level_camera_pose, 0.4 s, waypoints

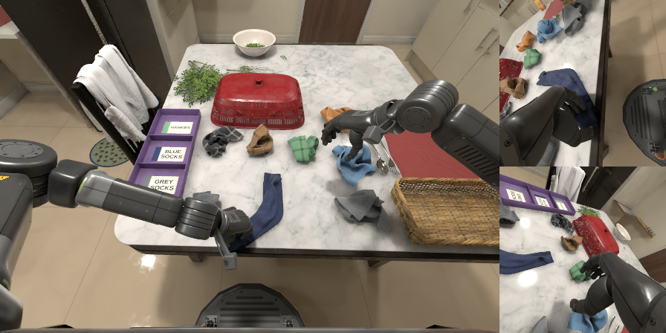R 231 437 386, 0 100 0, -57 0 82, 57, tips 15 11 124, 21 82 125, 4 83 125, -13 83 122, -27 85 109. L -43 622 204, -16 98 -11, -80 -19 -57, 38, tips 15 -20 124, 21 -73 125, 4 -74 125, -12 -74 122, -28 -76 109. Base. Head 0 52. Camera 644, 0 80 60, 100 0 0
R558609347500600500443500582057t500500500i500500500m500500500r500500500l500500500 L489655301484598489420481443038t500500500i500500500m500500500r500500500l500500500 B500500500 E500500

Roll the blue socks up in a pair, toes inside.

R558609346500600500443500582056 L485656293488599489425484435039i500499501m500499501l500499500 E499499
